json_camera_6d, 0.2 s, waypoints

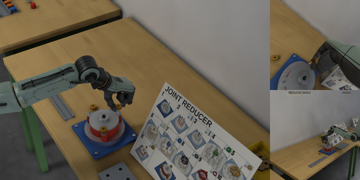R -58 55 1519, 0 76 65, 84 -35 41, 9, tips 20 36 148, 22 74 150, 8 54 76, -14 51 67. Base. Camera 1975, 0 -76 -66
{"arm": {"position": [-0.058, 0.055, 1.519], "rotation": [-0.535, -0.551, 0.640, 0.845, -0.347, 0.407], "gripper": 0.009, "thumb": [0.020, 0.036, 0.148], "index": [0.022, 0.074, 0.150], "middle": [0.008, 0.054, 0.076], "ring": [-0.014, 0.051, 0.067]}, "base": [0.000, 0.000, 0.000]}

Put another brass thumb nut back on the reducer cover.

{"arm": {"position": [-0.058, 0.059, 1.523], "rotation": [-0.535, -0.551, 0.640, 0.845, -0.347, 0.407], "gripper": 0.000, "thumb": [0.021, 0.048, 0.145], "index": [0.023, 0.062, 0.146], "middle": [0.008, 0.054, 0.075], "ring": [-0.014, 0.051, 0.067]}, "base": [0.000, 0.000, 0.000]}
